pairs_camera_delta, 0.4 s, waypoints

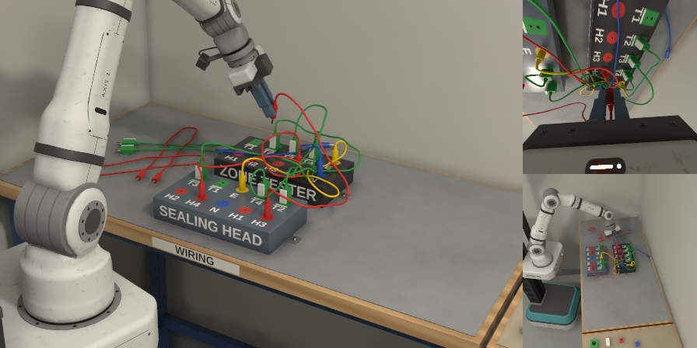R 18 -136 1713, 45 78 44, 23 -58 78, 11. Base. Camera 805, 2 -90 -43

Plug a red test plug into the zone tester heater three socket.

position x=-13 y=+0 z=+36 rotation rx=-10.2 ry=-7.8 rz=-9.6 grip=-11 | base forward=+1 left=+0 turn_left=+0.0
